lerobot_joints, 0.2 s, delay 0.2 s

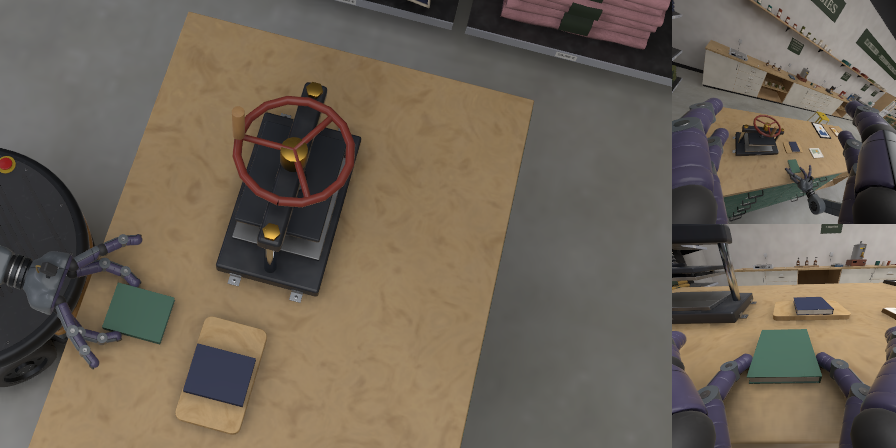R joints -51 10 10 80 -122 -50 -107, 242 -525 34, 70 -69 -19, -70 -71 0, 151, tips 22 -120 156, 22 122 155, -22 53 176, -22 -54 176. L joints 15 36 -1 132 -86 63 -91, 483 15 687, 34 -92 -17, -82 -38 43, 151, tips 22 88 176, 22 -88 176, -22 -88 176, -22 88 176. Torso joints 920. Camera 139 -1211 1998, 25 30 -92, 86 -51 7
{"right_j1.pos": -50.7, "right_j2.pos": 10.1, "right_j3.pos": 9.5, "right_j4.pos": 80.2, "right_j5.pos": -122.4, "right_j6.pos": -50.0, "right_j7.pos": -106.9, "right_grip.pos": 100, "right_thumb_x.pos": 22.4, "right_thumb_y.pos": -119.7, "right_thumb_z.pos": 155.6, "right_index_x.pos": 22.1, "right_index_y.pos": 122.1, "right_index_z.pos": 155.0, "right_middle_x.pos": -22.1, "right_middle_y.pos": 53.5, "right_middle_z.pos": 176.3, "right_ring_x.pos": -22.1, "right_ring_y.pos": -54.1, "right_ring_z.pos": 176.4, "left_j1.pos": 15.5, "left_j2.pos": 36.0, "left_j3.pos": -0.7, "left_j4.pos": 131.8, "left_j5.pos": -86.5, "left_j6.pos": 63.4, "left_j7.pos": -90.7, "left_grip.pos": 100, "left_thumb_x.pos": 22.1, "left_thumb_y.pos": 87.6, "left_thumb_z.pos": 175.9, "left_index_x.pos": 22.1, "left_index_y.pos": -87.7, "left_index_z.pos": 175.8, "left_middle_x.pos": -22.1, "left_middle_y.pos": -87.7, "left_middle_z.pos": 175.8, "left_ring_x.pos": -22.1, "left_ring_y.pos": 87.7, "left_ring_z.pos": 175.8, "t1.pos": 919.7}

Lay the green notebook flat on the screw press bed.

{"right_j1.pos": -52.2, "right_j2.pos": 9.9, "right_j3.pos": 10.0, "right_j4.pos": 82.6, "right_j5.pos": -121.7, "right_j6.pos": -49.4, "right_j7.pos": -107.8, "right_grip.pos": 100, "right_thumb_x.pos": 22.4, "right_thumb_y.pos": -119.8, "right_thumb_z.pos": 155.6, "right_index_x.pos": 22.1, "right_index_y.pos": 122.4, "right_index_z.pos": 154.8, "right_middle_x.pos": -22.1, "right_middle_y.pos": 37.8, "right_middle_z.pos": 175.3, "right_ring_x.pos": -22.1, "right_ring_y.pos": -38.4, "right_ring_z.pos": 175.5, "left_j1.pos": 15.4, "left_j2.pos": 36.0, "left_j3.pos": -0.7, "left_j4.pos": 131.9, "left_j5.pos": -86.4, "left_j6.pos": 63.4, "left_j7.pos": -90.7, "left_grip.pos": 100, "left_thumb_x.pos": 22.1, "left_thumb_y.pos": 87.6, "left_thumb_z.pos": 175.9, "left_index_x.pos": 22.1, "left_index_y.pos": -87.7, "left_index_z.pos": 175.8, "left_middle_x.pos": -22.1, "left_middle_y.pos": -87.7, "left_middle_z.pos": 175.8, "left_ring_x.pos": -22.1, "left_ring_y.pos": 87.7, "left_ring_z.pos": 175.8, "t1.pos": 919.8}
